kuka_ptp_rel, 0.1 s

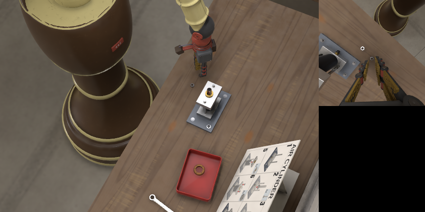R joints -18 22 53 87 -1 17 -36, 487 144 49, 0 0 -100, -82 58 0, 21. Torso joints 409. Camera 1104 -602 1767, -34 28 -90, 75 66 -8

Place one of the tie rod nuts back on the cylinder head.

PTP_REL {A1 0.01, A2 0.77, A3 0.18, A4 -0.52, A5 -0.07, A6 -0.39, A7 3.34}
